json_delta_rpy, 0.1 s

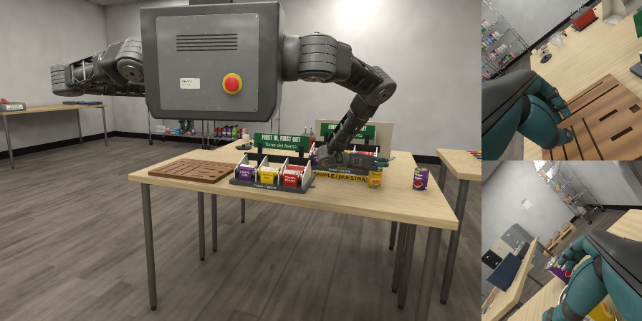R 546 -519 116, 75 -63 -20, -64 -77 0, 71, tips 15 4 124, 24 90 126, 7 90 126, -10 40 66. L 519 300 222, 10 -4 -99, -97 20 -10, 16, tips 15 -31 125, 24 -62 126, 6 -62 126, -10 -40 66. Base. Camera -834 -244 431, 95 21 -24, 21 -98 0

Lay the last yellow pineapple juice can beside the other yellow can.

{"right": {"position": {"x": -1.8, "y": 0.4, "z": -12.1}, "rotation": {"roll": 0.1, "pitch": 0.5, "yaw": -0.4}}}
